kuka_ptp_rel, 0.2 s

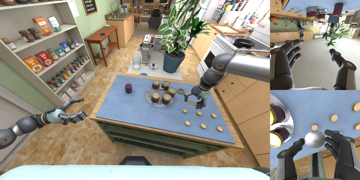R joints 115 61 -123 106 -78 8 -106, 487 -388 1027, -1 -3 -100, -53 -85 3, 58, tips 0 -39 145, 23 36 146, 0 37 147, -23 36 147. L joints 80 105 -122 120 14 52 -30, 392 298 1115, 44 -90 -2, 90 44 1, 84, tips 0 51 145, 23 -49 146, 0 -50 146, -23 -50 146. Torso joints 818. Base. Camera 132 1 1543, 67 1 -74, 1 -100 0

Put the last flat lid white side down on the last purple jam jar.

R: PTP_REL {A1 2.02, A2 -0.23, A3 -1.31, A4 0.42, A5 -0.13, A6 1.01, A7 0.26}
R: GRIP(55.0)
L: PTP_REL {A1 -0.03, A2 -0.11, A3 -0.15, A4 -0.07, A5 0.13, A6 -0.01, A7 -0.07}
L: GRIP(84.3)
SET_torso({t1 1.0})
